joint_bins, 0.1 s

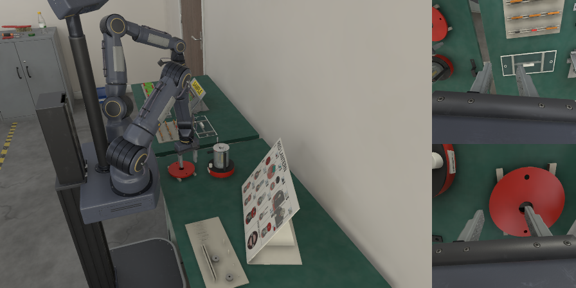R joints -44 66 -1 101 -27 29 -35, 339 101 41, 0 0 -100, -97 -25 0, 66. L joints -22 7 -42 102 -15 66 -26, 380 372 308, 0 0 -100, 20 98 0, 40. Torso joints 584. Base. Camera 59 -1211 983, 26 81 -53, 95 -31 -1

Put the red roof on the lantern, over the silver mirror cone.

128 130 127 128 128 126 128 154 128 128 128 128 128 128 128 93 128 128 128 128
